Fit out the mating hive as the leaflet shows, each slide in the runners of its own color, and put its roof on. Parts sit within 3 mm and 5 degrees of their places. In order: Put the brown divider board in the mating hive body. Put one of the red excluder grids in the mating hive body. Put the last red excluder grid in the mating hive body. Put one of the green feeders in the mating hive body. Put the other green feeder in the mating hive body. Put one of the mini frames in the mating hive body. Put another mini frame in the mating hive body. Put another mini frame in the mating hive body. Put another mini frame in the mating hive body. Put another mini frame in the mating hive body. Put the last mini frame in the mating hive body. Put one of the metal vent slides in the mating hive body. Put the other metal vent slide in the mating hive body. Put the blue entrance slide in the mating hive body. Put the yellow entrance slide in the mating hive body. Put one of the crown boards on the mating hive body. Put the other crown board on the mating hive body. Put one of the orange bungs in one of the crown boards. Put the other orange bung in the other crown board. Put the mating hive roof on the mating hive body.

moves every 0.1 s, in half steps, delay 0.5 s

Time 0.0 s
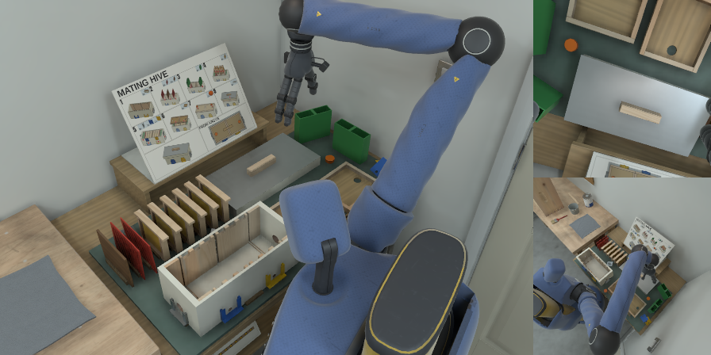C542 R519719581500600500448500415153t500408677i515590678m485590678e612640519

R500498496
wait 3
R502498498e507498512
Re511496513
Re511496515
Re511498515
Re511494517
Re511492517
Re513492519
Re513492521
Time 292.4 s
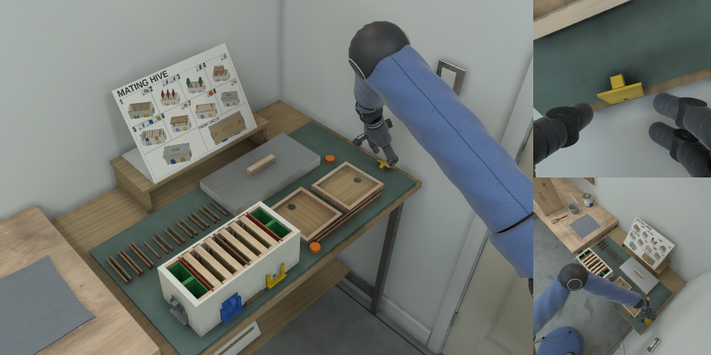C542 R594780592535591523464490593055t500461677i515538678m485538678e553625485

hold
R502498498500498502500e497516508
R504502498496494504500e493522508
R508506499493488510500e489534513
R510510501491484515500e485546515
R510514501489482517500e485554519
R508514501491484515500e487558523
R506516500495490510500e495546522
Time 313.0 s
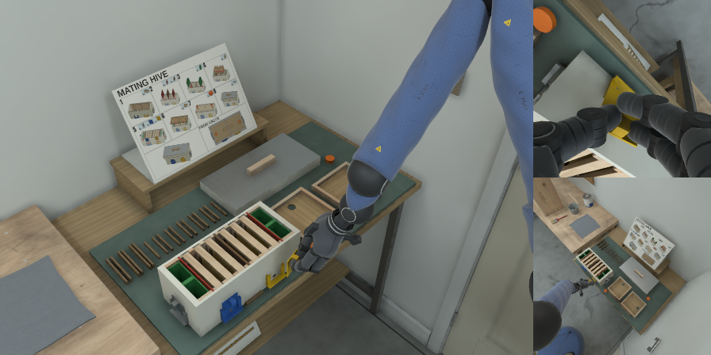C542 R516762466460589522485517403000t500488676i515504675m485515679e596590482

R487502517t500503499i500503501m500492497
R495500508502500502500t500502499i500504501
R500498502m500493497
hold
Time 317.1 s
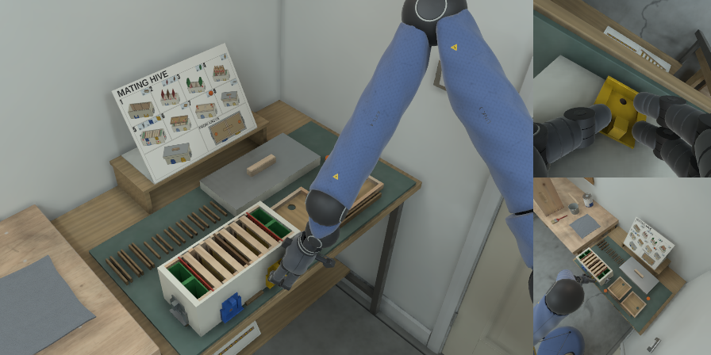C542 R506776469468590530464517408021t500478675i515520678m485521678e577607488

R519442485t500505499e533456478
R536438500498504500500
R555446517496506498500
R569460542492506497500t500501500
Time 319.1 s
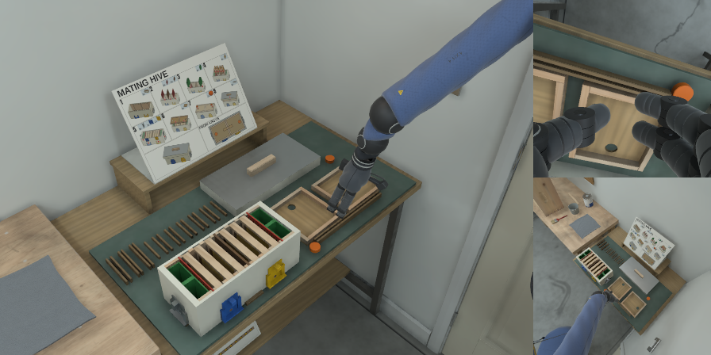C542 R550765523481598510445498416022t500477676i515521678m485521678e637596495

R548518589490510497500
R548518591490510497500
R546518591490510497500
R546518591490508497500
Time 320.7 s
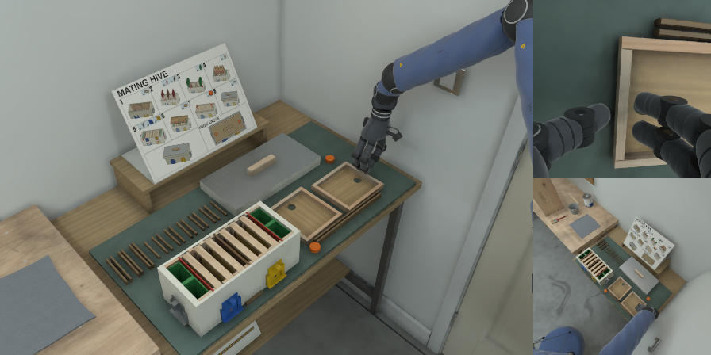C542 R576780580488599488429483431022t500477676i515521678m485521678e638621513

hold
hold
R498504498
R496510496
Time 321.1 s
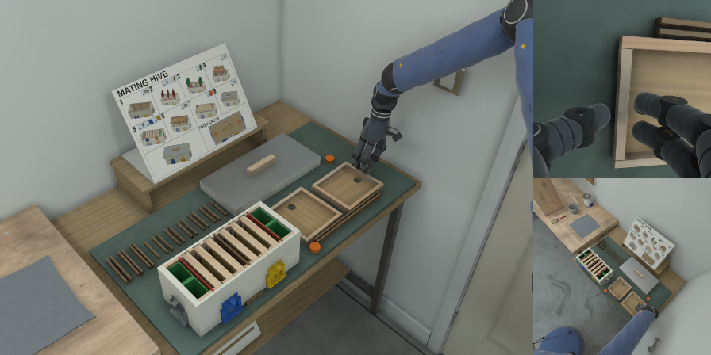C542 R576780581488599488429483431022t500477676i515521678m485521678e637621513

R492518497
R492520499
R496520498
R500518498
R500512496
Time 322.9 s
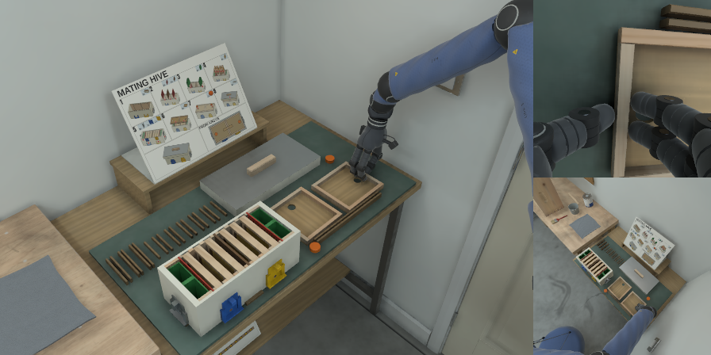C542 R574788580488599488430483431012t500482676i515516678m485517678e636627516

Rt500518492i500486494m500486494
Rt500523489i500482492m500481491
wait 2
R500496498m500483493
R500490498e480502501
R500476498e484494497
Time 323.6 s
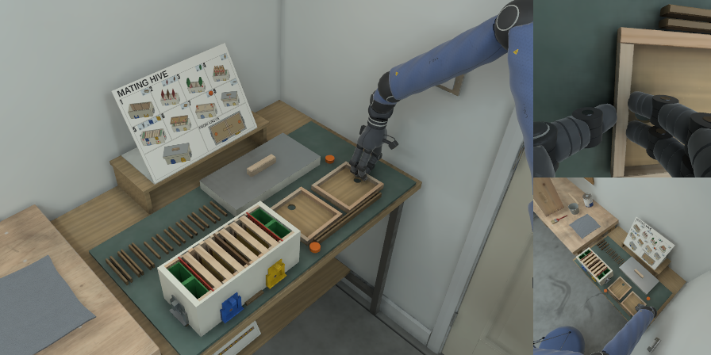C542 R574788580488598488430483431007t500485676i515514678m485514678e636627516

R502456498e492484493
R489440487e497476488
R468434466
R451438447
R438444434
R431448428496500502500
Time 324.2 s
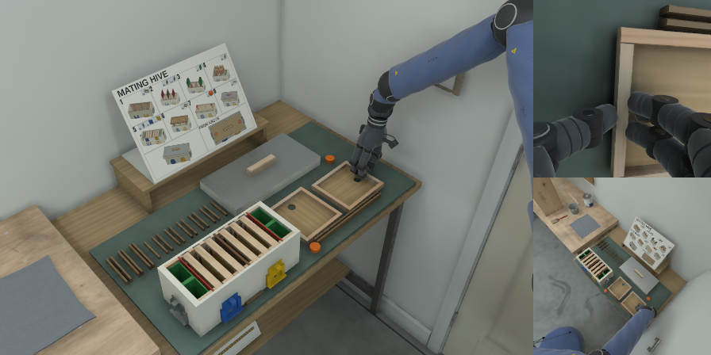C542 R574785581488599488429483431006t500485676i515514678m485514678e635623514

R429450426
R431452428
R431450428498500502500
R431450428496500504500
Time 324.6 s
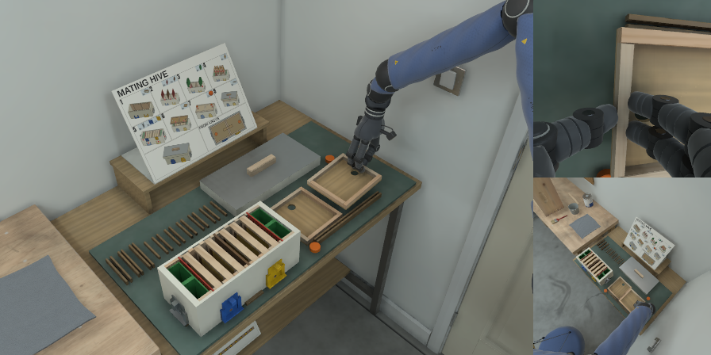C542 R567772572488599489429484431007t500485676i515514678m485514678e635613508

R431450428
R431450428
R431452428
R429460426496500502500
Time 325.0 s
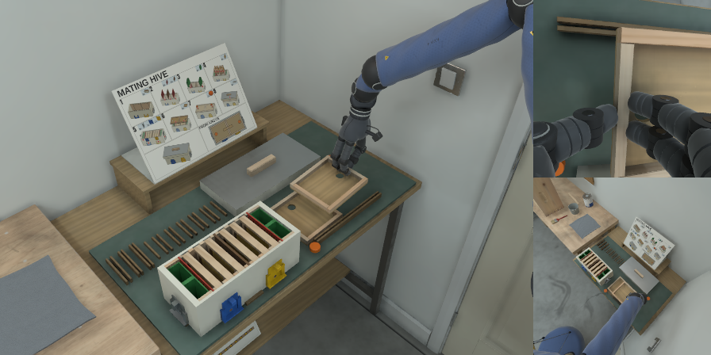C542 R552762557488599488429483431007t500485676i515514678m485514678e634606504

R429472424
R427484422496500502500e464510506
R425494421496500504500e458516509
R425500421
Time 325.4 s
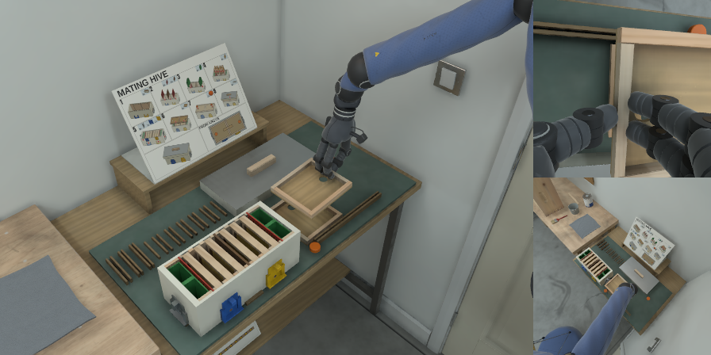C542 R536751540486598487430481431007t500485675i515514678m485514678e631602500

R425504421
R429506422498502502500
R433514428496502504500
R451512447
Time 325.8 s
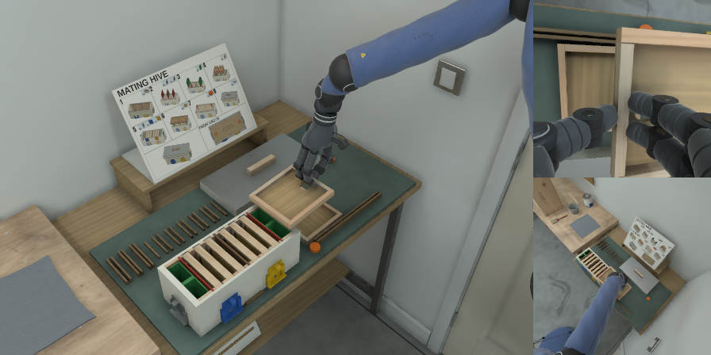C542 R522747525486598486430480432006t500485675i515514678m485514678e625601499

R478506473
hold
hold
R504494500
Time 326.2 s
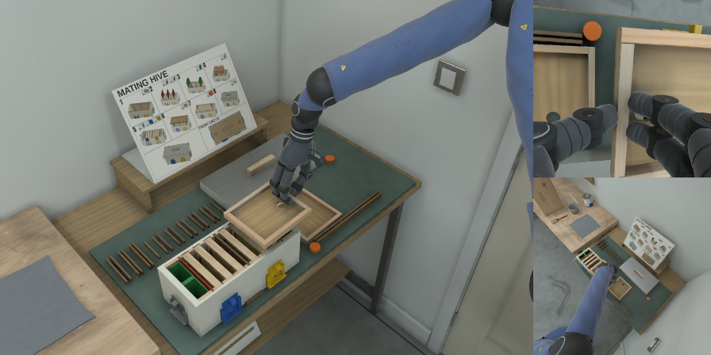C542 R507749509485598485429478433006t500485675i515514678m485514678e616606501

hold
hold
R504496500
Rt500520491i500481492m500481492
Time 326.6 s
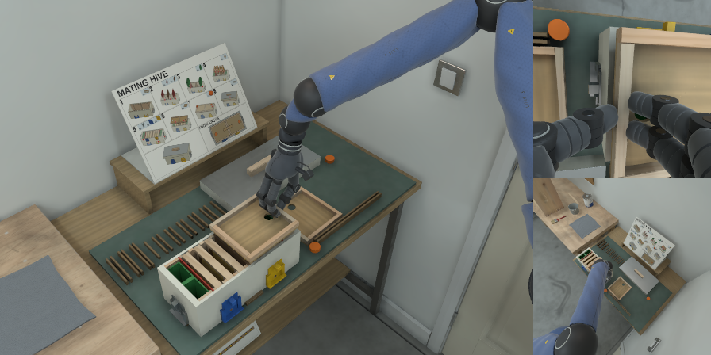C542 R502751503484597484429477433006t500485675i515514678m485514678e614607502

R504494500
hold
hold
R502498498
R504500498
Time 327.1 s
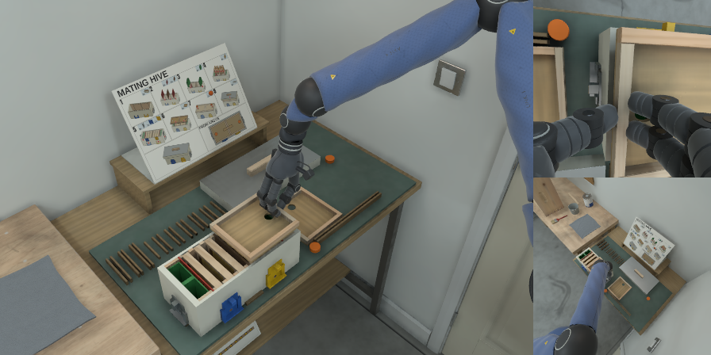C542 R502751504483597484430477433006t500485675i515514678m485514678e614607502

R504502500498500502500
R506504500
R506506500498500502500
R506508498498500502500
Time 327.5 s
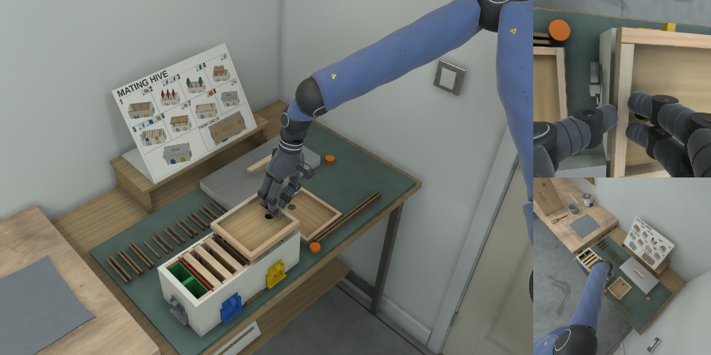C542 R502751504483597484430477433006t500485676i515514678m485514678e614607502

R504508498498500502500
R502508498
R500504498
R502502498
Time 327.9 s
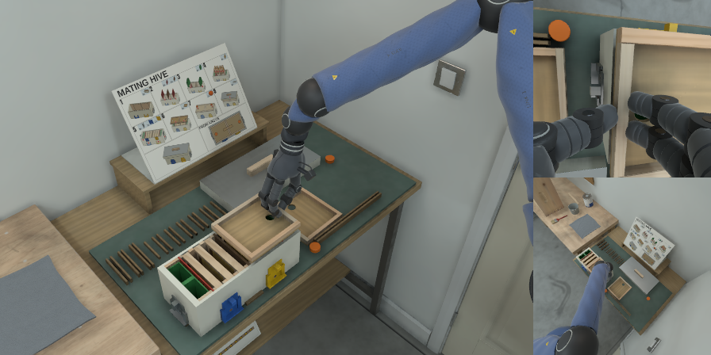C542 R503752504483597483430476433006t500485676i515514678m485514678e615608503

hold
hold
hold
Rt500515494i500486494m500486495
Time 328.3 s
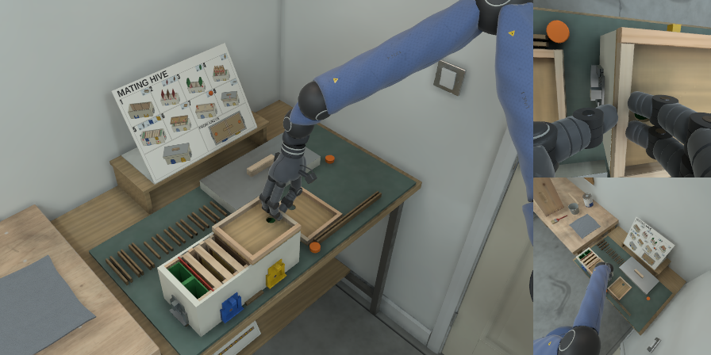C542 R503755504482597482430475433006t500485676i515514678m485514678e615610504

Rt500505498i500495498m500495498
Rt500499500i500501500m500501500
Rt500498500i500502500m500502500
Rt500497500i500503500m500503500
Rt500496500i500504500m500504500
Rt500494500i500505499m500505499
Rt500496501i500504500
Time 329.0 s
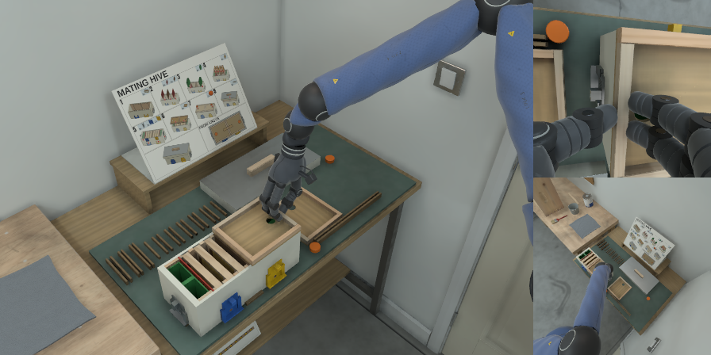C542 R503755504482597482430475433009t500484676i515515678m485515679e615610504

Rm500502500
hold
hold
R500488500
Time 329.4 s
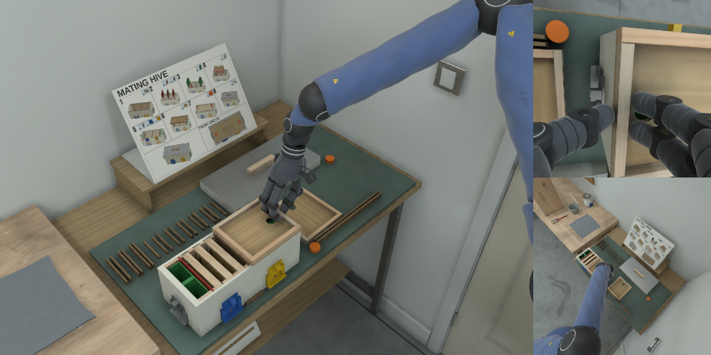C542 R503755504482597482430474433019t500478676i515520678m485520678e615610504

R500474498
R502454498
R508444501
R528462530502500498500e509480487
R548494559e508490494
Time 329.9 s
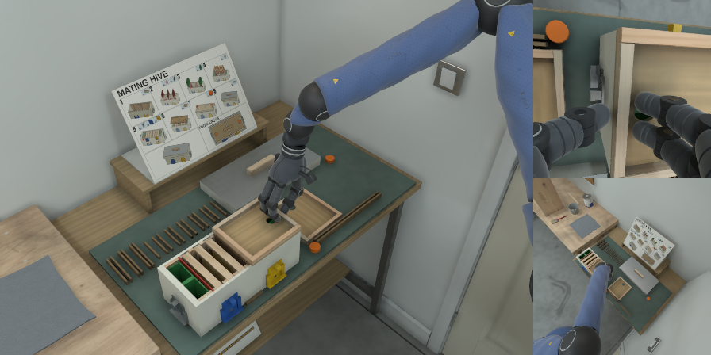C542 R503755504482597482430474433022t500477677i515521678m485521678e615610504

R559524570502498496500e506506506
R559542572e501518514
R557556571504498496500e493524516
R556560567e489528519
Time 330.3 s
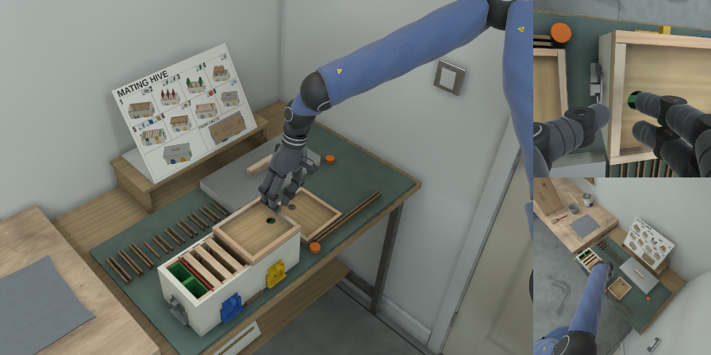C542 R505746506482597483430475433022t500477677i515521678m485521678e619605501

R556560565504500496500
R556562565504500496500
R554564565506498498500
R554562565506498498500
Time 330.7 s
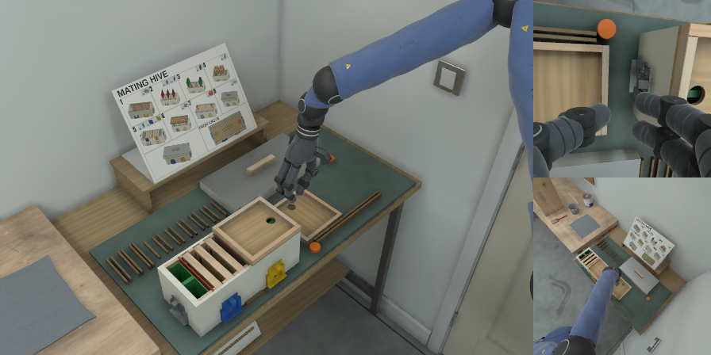C542 R517755522485597484430478432022t500477677i515521678m485521678e621606503

R552560561
R543554551504500498500
R526530528504500498500
R508508507
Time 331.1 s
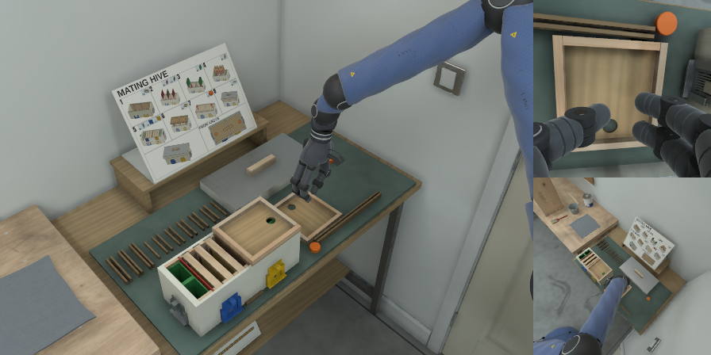C542 R528769537487598486430481431022t500477677i515521678m485521678e621612506

hold
hold
hold
R500498498
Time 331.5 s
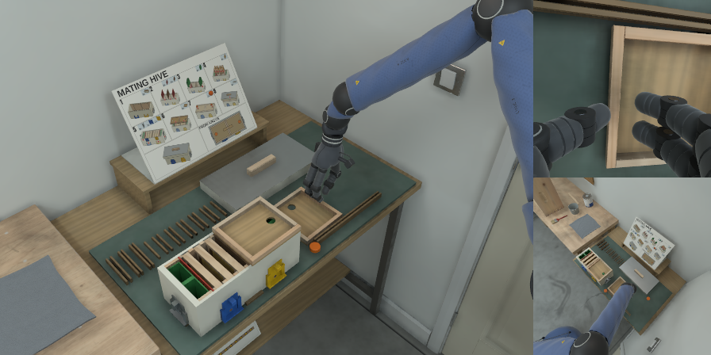C542 R537780548489598487430483430022t500477677i515521678m485521678e619618510

R500498496
R500498496
hold
hold
R498504498
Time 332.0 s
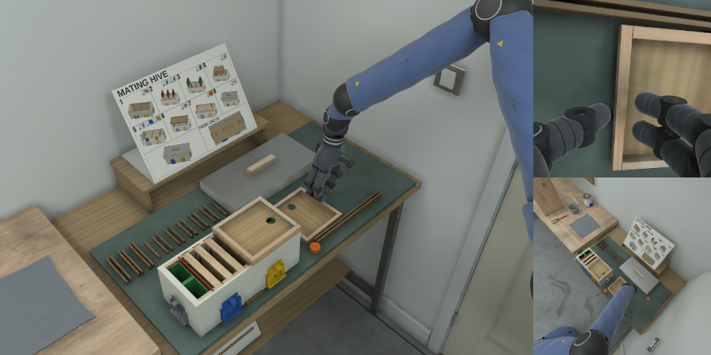C542 R537780548489599488430484430022t500477677i515521678m485521678e619618510

R496512498
R496518496
R498520498
R500520498
R500518498
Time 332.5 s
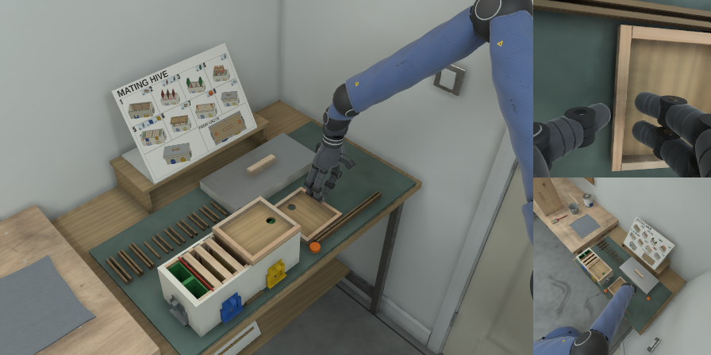C542 R537781548489599488430484430022t500477677i515521678m485521678e619618510

R500512498
R502506498
hold
hold
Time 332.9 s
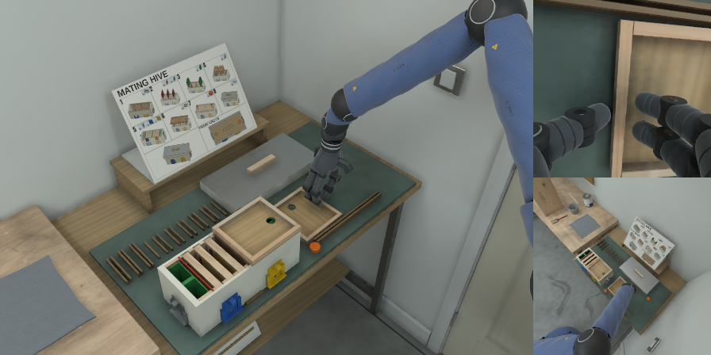C542 R536786547489599488430483430022t500477677i515521678m485521678e617621512

hold
Rt500505500i500495500m500494500
hold
Rt500505500i500495500m500494500
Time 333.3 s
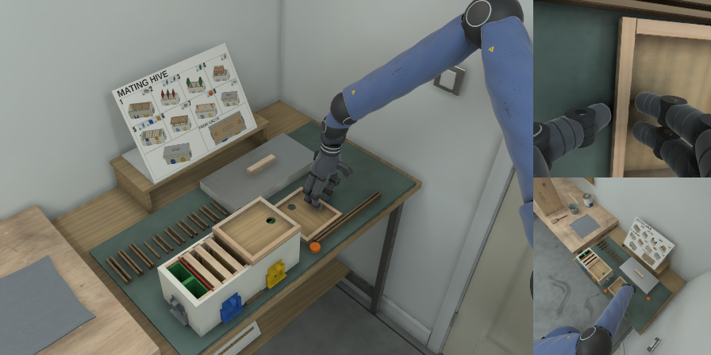C542 R536787547489599488430484430021t500478677i515521678m485521678e616622512

Rt500505500i500495500m500494500
Rt500500499i500495500m500494500
Ri500495500m500493500
Rt500500499i500499499m500493499
Ri500500499m500492499
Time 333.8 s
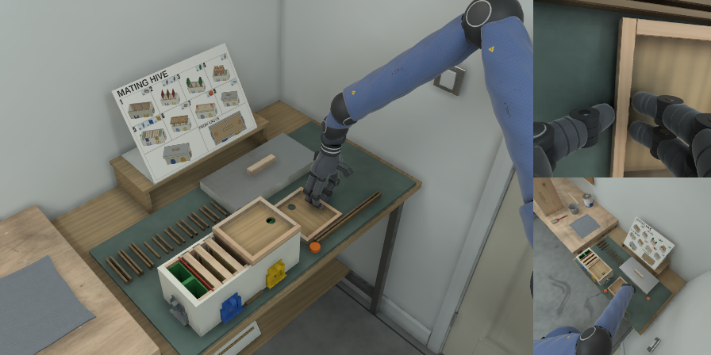C542 R536788547489599488430484430013t500482677i515517678m485517679e616622512

Rt500504499i500495498m500495498
Rt500513495i500488496m500489495
R502502500t500521491i500482493m500483492
Rt500522489i500482492m500481491
Rm500482492
Rt500521490
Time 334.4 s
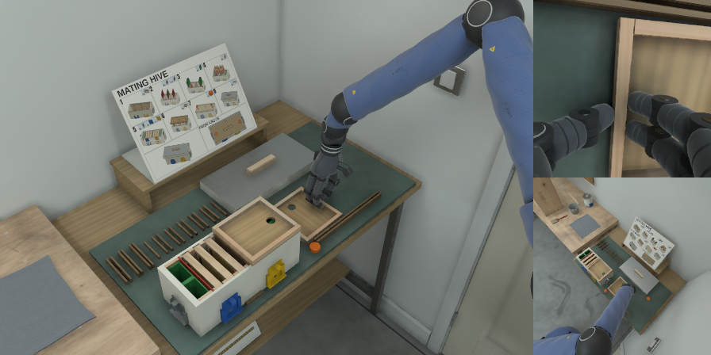C542 R536787547488599488431483430010t500481676i515514678m485513679e617622512

R502498500
R502492500
R502478500
R500458498
R496434494500498500500
R489414487500494500500
R483400483500492500500
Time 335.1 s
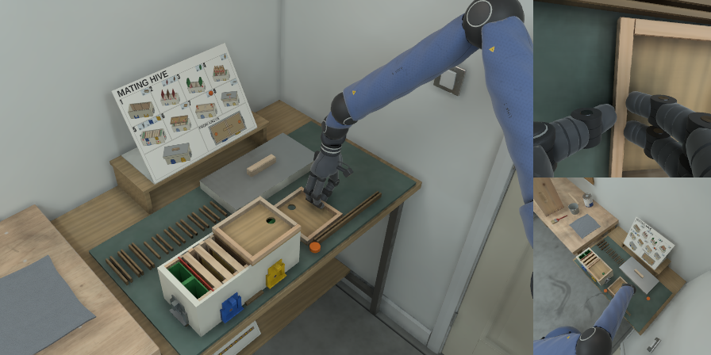C542 R536787547489599488430483430006t500483676i515512678m485512678e617622512

R477398479498490500500
R473398480498488500500
R473398480498486500500
R468404474498484500500e482460467
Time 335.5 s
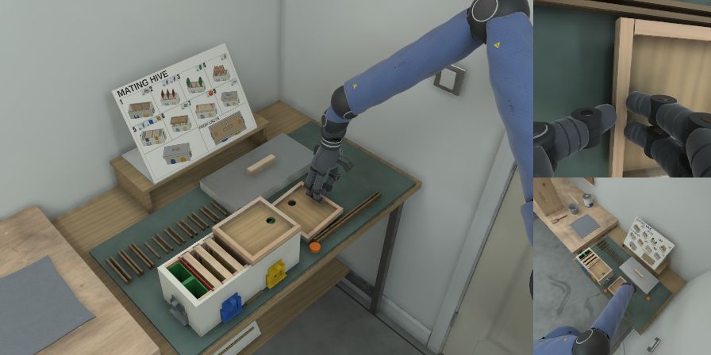C542 R535778547489599488431484429006t500484676i515512678m485512678e619615508

R462416468498484502500e474466470
R449440461498478502500e458480477
R437470450498470500500
R424492441496464500500
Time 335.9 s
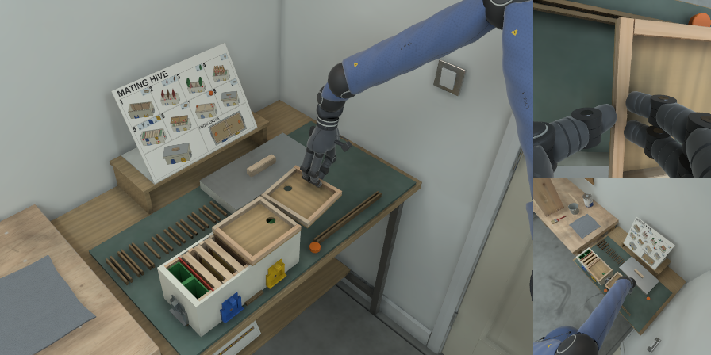C542 R530756543490599487437484424006t500484676i515512678m485512678e620603500

R420500439496462500500
R420500439498462502500
R422498437498464502500
R424496435496464502500
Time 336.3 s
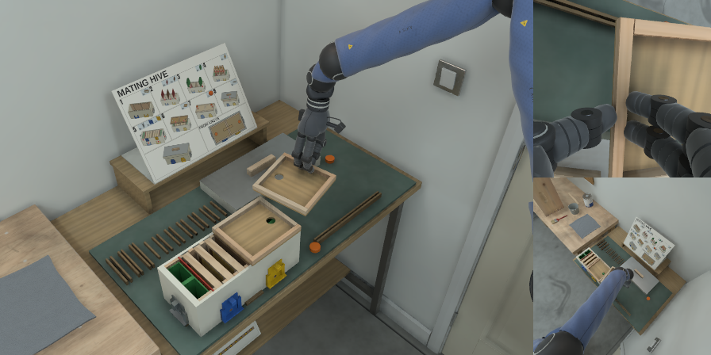C542 R521741536491599486449483415006t500484676i515512678m485512678e613596492

R424496437496464502500
R422498439498462502500e410516474
R422500439498462500500e406516468
R422498439498464500500e410520466
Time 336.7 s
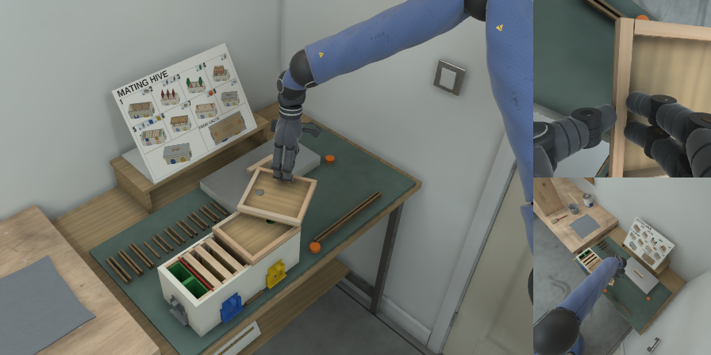C542 R504742523496598483474482405006t500484676i515512678m485512678e597596488

R422498437496464502500e414522465
R424496439496464502500
R424496439498462502500
R424498437498462500500
